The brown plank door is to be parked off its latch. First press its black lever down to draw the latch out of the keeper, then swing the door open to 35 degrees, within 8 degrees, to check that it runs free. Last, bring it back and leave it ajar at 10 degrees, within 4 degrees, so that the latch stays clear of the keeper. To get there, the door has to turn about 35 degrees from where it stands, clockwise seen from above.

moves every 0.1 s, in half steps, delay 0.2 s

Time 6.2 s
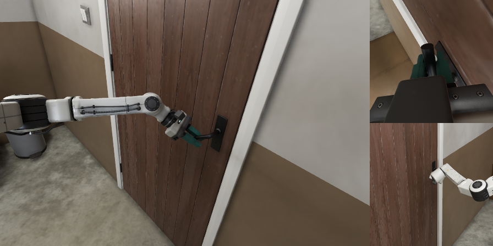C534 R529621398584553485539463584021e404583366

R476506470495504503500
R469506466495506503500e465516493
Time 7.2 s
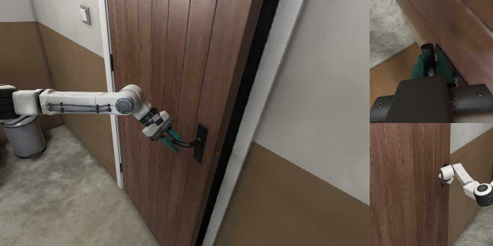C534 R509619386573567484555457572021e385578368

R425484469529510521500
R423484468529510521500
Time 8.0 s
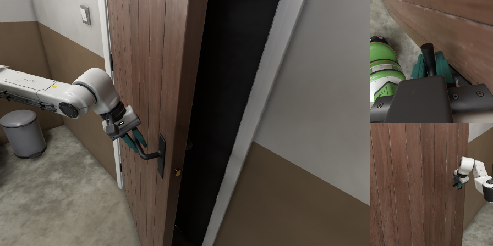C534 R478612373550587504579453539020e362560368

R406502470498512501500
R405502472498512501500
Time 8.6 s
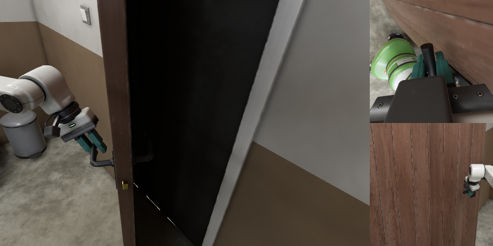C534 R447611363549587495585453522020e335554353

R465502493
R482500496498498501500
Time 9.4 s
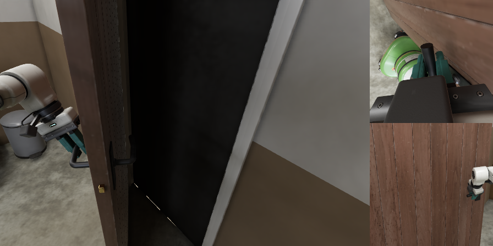C534 R439611362548587493587453518020e327551345

R577500514499482498500
R589500520498480501500
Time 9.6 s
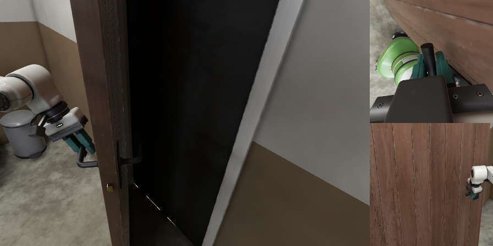C534 R443612363549587494586453521020e330552348

R596500525498480501500
R597500527497480499500
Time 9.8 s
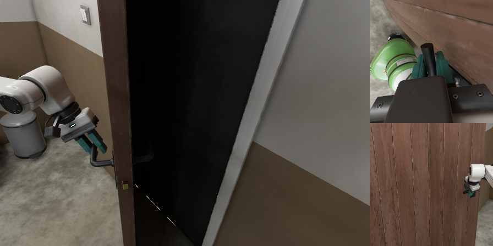C534 R452612365549587497584453525020e336554353

R594500530497480499500
R592500534497480499500
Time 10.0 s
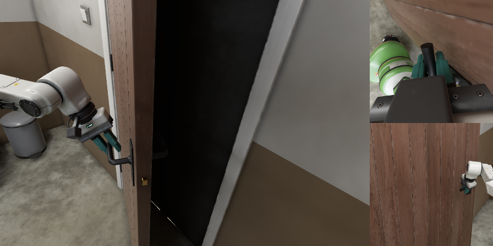C534 R462612367549587501583453531020e345557359

R591500537498480501500
R590500539498480501500
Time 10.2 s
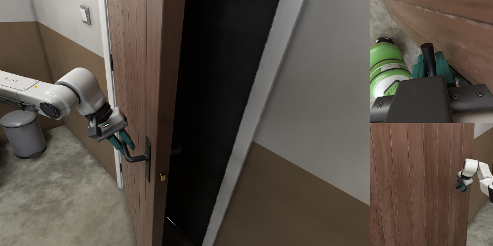C534 R469612370549587503581453534020e354559364

R585500539497480499500
R579500540497482499500
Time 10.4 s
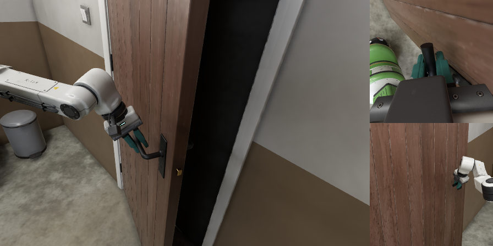C534 R481612375549587507578453541020e364560368

R566500536497484499500
R553500529497486499500
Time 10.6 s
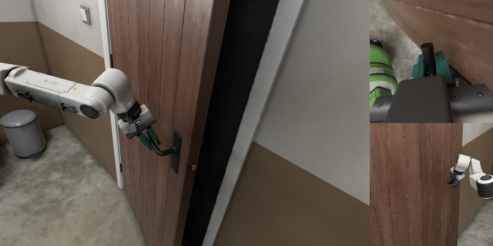C534 R488612378548587509576453544020e373560371

R536500522497490499500
R523498515497492499500
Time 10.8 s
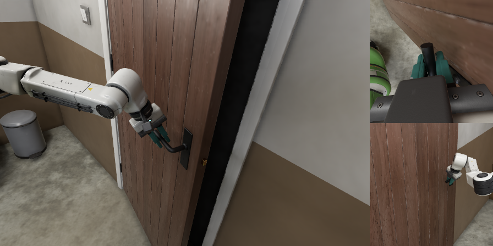C534 R496612383548587512573453549020e381560372

R511498508
hold
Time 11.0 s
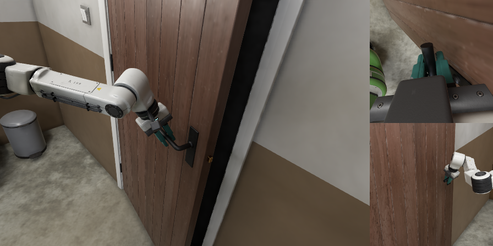C534 R499612385548587513572453551020e385560373

hold
hold
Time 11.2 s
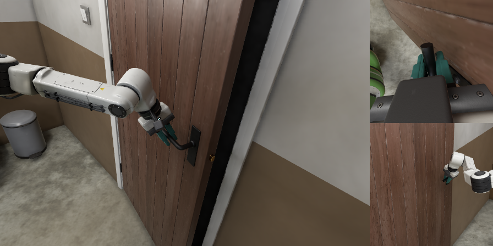C534 R501612386548587514572453551020e387560373

R499500498498498501528
hold
hold
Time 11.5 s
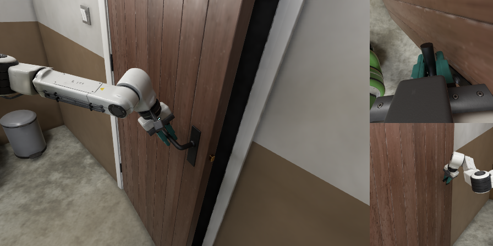C534 R501612386548587514572453551020e387560373

hold
hold
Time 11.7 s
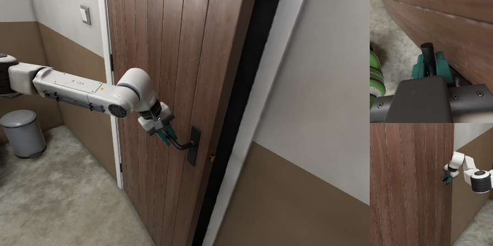C534 R501612386547587514572453551020e387560373

R500498500
hold
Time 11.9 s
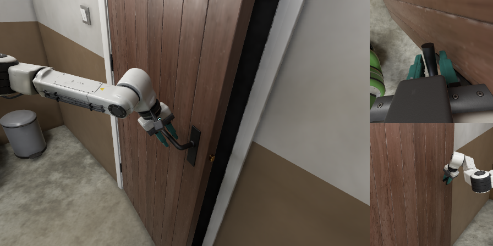C534 R501612386547587514572453552030e387560373

hold
R497494499
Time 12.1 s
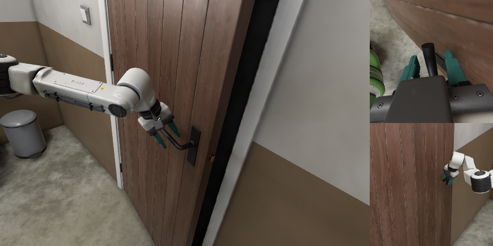C534 R501612386547587513571453552048e387560373

R490482498
R481466494
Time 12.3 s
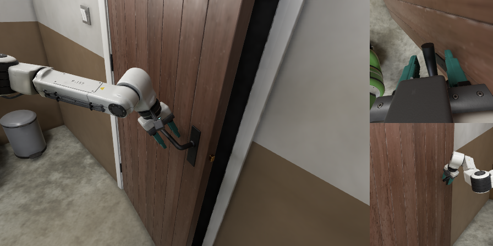C534 R501612386547587513571453552048e387560373

R470450490
R459438485
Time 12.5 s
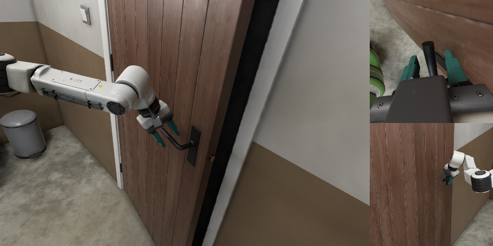C534 R500610385547587513571453552048e386559373

R446432478
R444434475
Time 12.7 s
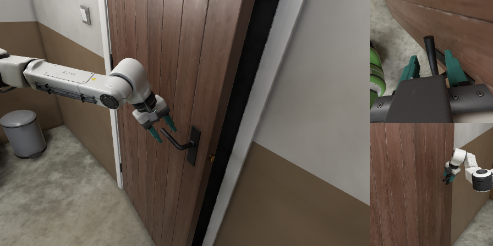C534 R497605384547587513571453552048e383556373

R444444475
R454458476
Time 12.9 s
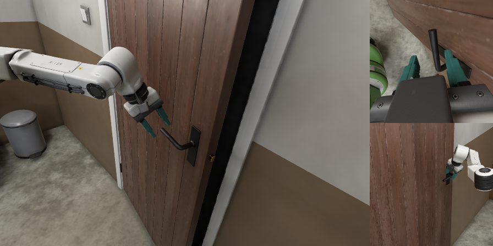C534 R492598382547587514571453552048e378552373

R466472482
R480484488
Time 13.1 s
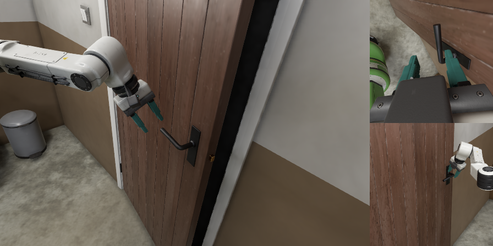C534 R484591379547587514571453552048e372549372

hold
R497498499
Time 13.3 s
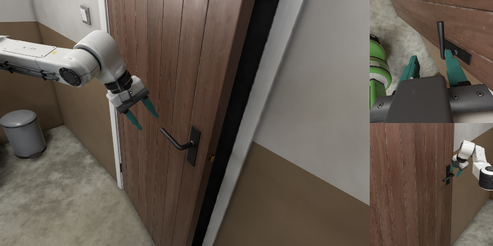C534 R481589377547587514571453552048e369547371

hold
R500500500
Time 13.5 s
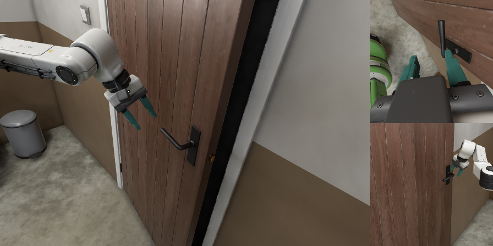C534 R481588377547587513571453552048e368546371

hold
hold
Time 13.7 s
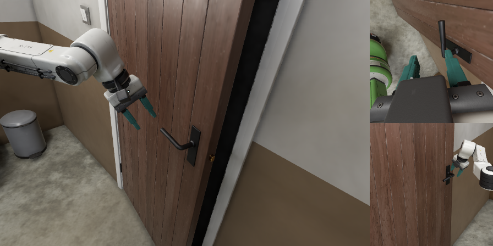C534 R481588377547587513571453552048e367546371

hold
hold
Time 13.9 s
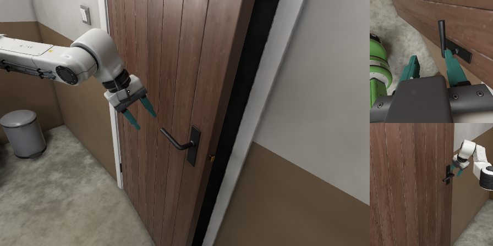C534 R481588377547587513571453552048e368546371

hold
hold
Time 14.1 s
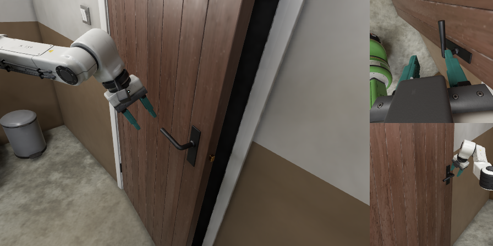C534 R481588377547587513571453552048e368546371

done
